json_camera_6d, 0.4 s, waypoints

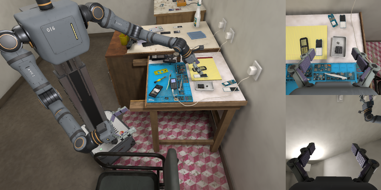R -50 95 693, 87 -50 -3, -35 -64 69, 106. L 374 -174 1084, 70 53 48, -6 71 -70, 106. Camera 817, -10 -70 -70
{"right": {"position": [-0.050, 0.095, 0.693], "rotation": [0.361, 0.586, 0.725, -0.348, -0.637, 0.688], "gripper": 0.106}, "left": {"position": [0.374, -0.174, 1.084], "rotation": [0.713, -0.463, -0.526, -0.055, 0.711, -0.701], "gripper": 0.106}}

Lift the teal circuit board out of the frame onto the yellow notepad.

{"done": true}
